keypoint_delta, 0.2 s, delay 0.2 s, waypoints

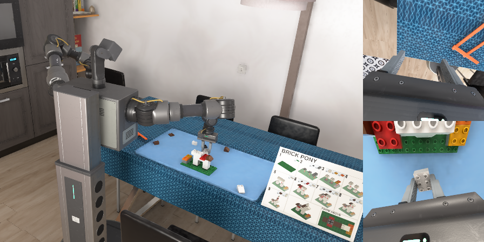R 211 964 1729, 0 100 0, -93 0 36, 30. L -526 838 2053, 0 100 0, 83 0 -55, 85. Base. Camera 1025, 3 41 91, 100 -7 0

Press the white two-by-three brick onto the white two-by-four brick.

R467428473494499526508499475 L500500499501500501499500500 B500500500
